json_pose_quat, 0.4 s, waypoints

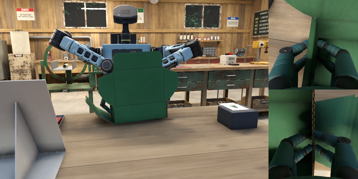R 485 -131 38, 23 2 -97, 9 -100 0, 0, tips 18 -9 130, 19 6 123, -19 8 124, -19 -8 126. L 507 117 43, 68 19 -71, 18 -98 -9, 8, tips 18 15 130, 19 -10 131, -19 -11 133, -19 15 129. Base. Camera 1435 -177 334, -97 16 -20, 17 99 -1
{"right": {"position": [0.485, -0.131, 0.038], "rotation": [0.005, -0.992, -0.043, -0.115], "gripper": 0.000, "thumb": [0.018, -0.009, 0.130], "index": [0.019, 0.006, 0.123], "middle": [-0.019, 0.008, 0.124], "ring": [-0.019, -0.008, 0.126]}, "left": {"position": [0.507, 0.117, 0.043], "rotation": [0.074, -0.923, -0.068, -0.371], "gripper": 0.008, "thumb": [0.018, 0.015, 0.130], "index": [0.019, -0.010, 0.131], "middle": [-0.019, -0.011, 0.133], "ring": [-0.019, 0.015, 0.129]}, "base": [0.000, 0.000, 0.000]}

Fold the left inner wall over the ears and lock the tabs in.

{"right": {"position": [0.486, -0.132, 0.034], "rotation": [0.006, -0.993, -0.044, -0.109], "thumb": [0.018, -0.004, 0.128], "index": [0.019, 0.004, 0.122], "middle": [-0.019, 0.007, 0.123], "ring": [-0.019, -0.005, 0.124]}, "left": {"position": [0.507, 0.117, 0.039], "rotation": [0.055, -0.923, -0.056, -0.377], "gripper": 0.006, "thumb": [0.018, 0.014, 0.130], "index": [0.019, -0.011, 0.131], "middle": [-0.019, -0.012, 0.133], "ring": [-0.019, 0.014, 0.128]}}
